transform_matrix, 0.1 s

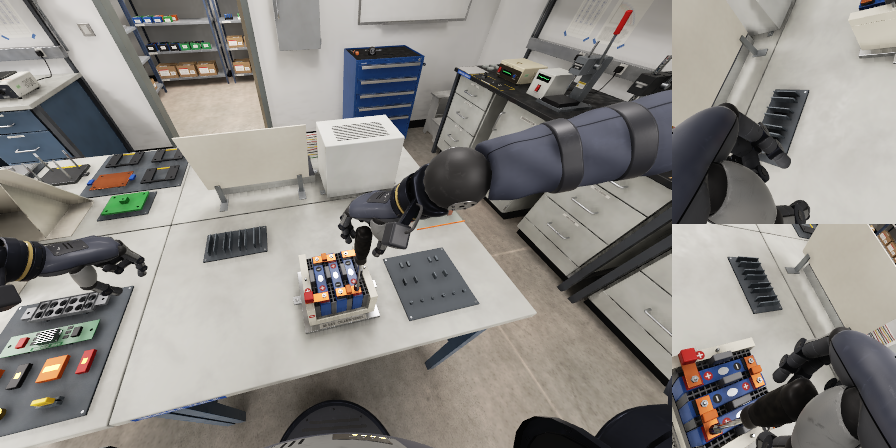R 411 -73 305, 0 0 -100, 67 74 0, 44, tips 15 17 124, 24 76 125, 6 76 125, -10 40 66, -22 39 59. L 389 400 243, 0 0 -100, -82 57 0, 19, tips 15 -23 125, 16 -70 125, 6 -43 74, -10 -40 66, -21 -39 59. Base. Camera 129 -4 674, 67 -4 -74, -5 -100 0
right matrix: -0.741 0.672 0.000 0.411 0.672 0.741 -0.003 -0.073 -0.002 -0.002 -1.000 0.305; gripper: 0.044; thumb: 0.015 0.017 0.124; index: 0.024 0.076 0.125; middle: 0.006 0.076 0.125; ring: -0.010 0.040 0.066; little: -0.022 0.039 0.059
left matrix: -0.575 -0.818 0.003 0.389 -0.818 0.575 -0.001 0.400 -0.001 -0.003 -1.000 0.243; gripper: 0.019; thumb: 0.015 -0.023 0.125; index: 0.016 -0.070 0.125; middle: 0.006 -0.043 0.074; ring: -0.010 -0.040 0.066; little: -0.021 -0.039 0.059
base: 0.000 0.000 0.000

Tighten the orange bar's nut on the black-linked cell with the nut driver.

right matrix: -0.887 0.461 0.001 0.412 0.461 0.887 -0.004 -0.072 -0.003 -0.003 -1.000 0.305; gripper: 0.043; index: 0.024 0.075 0.125; little: -0.021 0.039 0.059
left matrix: -0.575 -0.818 0.002 0.390 -0.818 0.575 0.000 0.401 -0.001 -0.002 -1.000 0.243; thumb: 0.016 -0.023 0.125; index: 0.015 -0.070 0.125; middle: 0.006 -0.044 0.074
